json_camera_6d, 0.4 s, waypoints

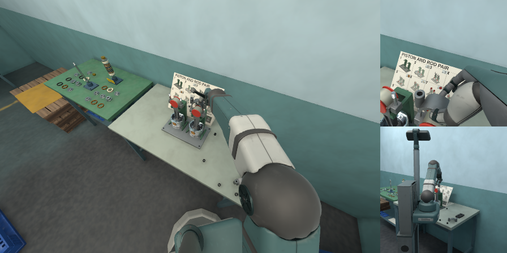R 51 -143 707, -45 26 85, 49 -72 48, 17, tips 16 24 124, 16 67 125, 6 45 63. Base. Head 79 55. Camera 841, 0 -57 -82
{"arm": {"position": [0.051, -0.143, 0.707], "rotation": [-0.741, -0.640, -0.201, 0.494, -0.723, 0.482], "gripper": 0.017, "thumb": [0.016, 0.024, 0.124], "index": [0.016, 0.067, 0.125], "middle": [0.006, 0.045, 0.063]}, "base": [0.000, 0.000, 0.000], "head": [1.381, 0.961]}

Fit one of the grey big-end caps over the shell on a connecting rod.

{"arm": {"position": [0.050, -0.131, 0.723], "rotation": [-0.742, -0.640, -0.201, 0.494, -0.724, 0.482], "gripper": 0.001, "thumb": [0.018, 0.044, 0.119], "index": [0.018, 0.048, 0.119], "middle": [0.006, 0.045, 0.063]}, "base": [0.000, 0.000, 0.000], "head": [1.380, 0.961]}
